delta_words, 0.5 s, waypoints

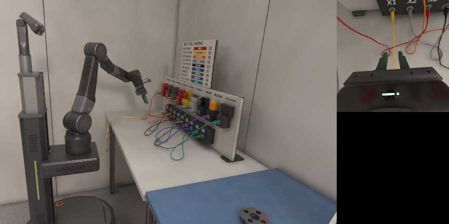R -150 351 1629, 39 90 18, 41 0 -91, 30. Base. Camera 1328, 2 25 97, 100 -7 0

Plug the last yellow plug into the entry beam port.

R left 185 down 25 near 73 tipnear 9 ccw 4 tipleft 17 B500500500
